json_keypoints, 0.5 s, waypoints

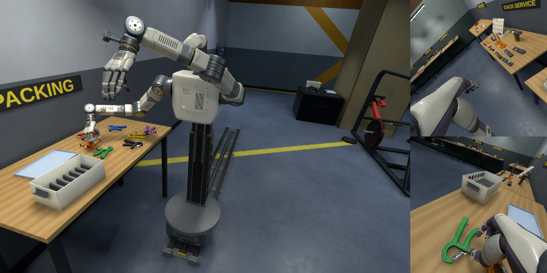R 210 -628 75, -6 36 -93, 98 19 1, 17, tips 15 24 125, 15 69 125, 6 44 74, -10 40 66, -21 39 59. L 613 -124 565, 0 0 -100, -100 0 0, 96, tips 15 12 123, 21 -106 124, 4 -106 125, -13 -107 122, -28 -104 102. Base. Camera 1227 345 767, -87 -21 -44, -27 96 7
{"right": {"points": [216.8, -671.5, 186.9, 191.6, -631.7, 75.0, 228.1, -624.6, 75.5], "thumb": [15.0, 24.2, 124.6], "index": [15.5, 69.1, 125.5], "middle": [6.1, 43.6, 74.1], "ring": [-9.7, 40.2, 66.4], "little": [-20.9, 38.8, 59.3]}, "left": {"points": [613.0, -124.0, 684.7, 555.1, -124.1, 564.6, 671.1, -124.0, 564.7], "thumb": [15.0, 12.0, 123.1], "index": [21.1, -105.6, 124.2], "middle": [4.0, -106.2, 125.3], "ring": [-12.6, -106.9, 121.5], "little": [-28.2, -104.4, 102.2]}, "base": [0.0, 0.0, 0.000]}

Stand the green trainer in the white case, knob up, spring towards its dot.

{"right": {"points": [213.4, -674.9, 179.7, 187.5, -635.4, 67.9, 224.1, -628.2, 68.2], "thumb": [15.2, 24.0, 124.6], "index": [14.6, 69.7, 125.3], "middle": [5.8, 42.9, 75.1], "ring": [-9.8, 40.7, 66.2], "little": [-20.5, 38.8, 58.8]}, "left": {"points": [612.9, -123.6, 684.8, 555.0, -123.6, 564.7, 671.0, -123.6, 564.8]}}
